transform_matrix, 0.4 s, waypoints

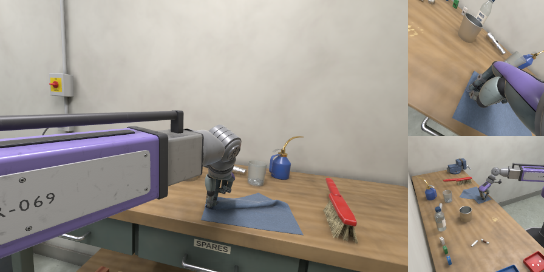R 630 -238 24, 0 7 -100, 100 4 0, 0, tips 16 40 122, 24 51 120, 6 49 123, -8 28 65, -17 30 57. Camera 70 -331 310, 96 22 -16, 23 -97 7
matrix: -0.043 0.999 -0.004 0.630 0.997 0.043 0.070 -0.238 0.070 -0.001 -0.998 0.024; gripper: 0.000; thumb: 0.016 0.040 0.122; index: 0.024 0.051 0.120; middle: 0.006 0.049 0.123; ring: -0.008 0.028 0.065; little: -0.017 0.030 0.057

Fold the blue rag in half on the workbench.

matrix: -0.042 0.999 -0.006 0.630 0.997 0.042 0.069 -0.238 0.070 -0.003 -0.998 0.024; gripper: 0.036; thumb: 0.015 0.022 0.122; index: 0.023 0.073 0.123; middle: 0.006 0.072 0.123; ring: -0.008 0.030 0.075; little: -0.018 0.031 0.066
